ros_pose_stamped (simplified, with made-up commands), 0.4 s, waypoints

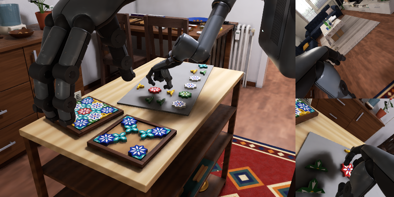R 445 -319 833, 1 -1 -100, 83 -55 1, 26, tips 17 17 108, 27 75 109, 6 44 75, -13 40 67. L 428 443 1162, 0 1 -100, -49 -87 0, 96, tips 17 13 122, 29 -106 123, 6 -107 125, -18 -107 121. Base. Camera 315 716 1285, 16 -89 -44, -99 -17 -1
right_pose: {position: {x: 0.4449, y: -0.3188, z: 0.8332}, orientation: {x: 0.881, y: 0.472, z: 0.005, w: 0.005}}
right_gripper: {position: 0.0257}
right_thumb: {thumb_x: 0.0174, thumb_y: 0.0172, thumb_z: 0.1082}
right_index: {index_x: 0.0266, index_y: 0.0753, index_z: 0.1088}
right_middle: {middle_x: 0.0056, middle_y: 0.0436, middle_z: 0.0747}
right_ring: {ring_x: -0.0131, ring_y: 0.0402, ring_z: 0.0666}
left_pose: {position: {x: 0.4285, y: 0.4426, z: 1.1618}, orientation: {x: -0.967, y: 0.256, z: 0.002, w: 0.002}}
left_gripper: {position: 0.0960}
left_thumb: {thumb_x: 0.0169, thumb_y: 0.0126, thumb_z: 0.1220}
left_index: {index_x: 0.0291, index_y: -0.1060, index_z: 0.1235}
left_middle: {middle_x: 0.0056, middle_y: -0.1069, middle_z: 0.1246}
left_ring: {ring_x: -0.0180, ring_y: -0.1070, ring_z: 0.1210}
base: {forward: 0.0000, left: 0.0000, turn_left: 0.000}

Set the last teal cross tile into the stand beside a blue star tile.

right_pose: {position: {x: 0.3941, y: -0.4767, z: 0.8333}, orientation: {x: 0.956, y: 0.294, z: 0.000, w: 0.005}}
right_gripper: {position: 0.0260}
right_thumb: {thumb_x: 0.0175, thumb_y: 0.0172, thumb_z: 0.1082}
right_index: {index_x: 0.0264, index_y: 0.0753, index_z: 0.1087}
right_middle: {middle_x: 0.0056, middle_y: 0.0440, middle_z: 0.0744}
right_ring: {ring_x: -0.0132, ring_y: 0.0402, ring_z: 0.0667}
left_pose: {position: {x: 0.4286, y: 0.4426, z: 1.1620}, orientation: {x: -0.967, y: 0.256, z: 0.002, w: 0.003}}
